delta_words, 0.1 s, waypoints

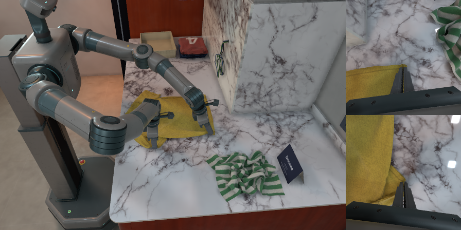R -96 945 843, 0 100 7, 6 7 -100, 3. L 187 942 937, 37 92 8, 6 6 -100, 4. Base. Camera 959, 0 66 75, 100 1 0

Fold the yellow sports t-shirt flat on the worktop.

R left 2 down 1 near 2 tipaway 0 close 1 L left 1 down 2 tipaway 0 B499500500
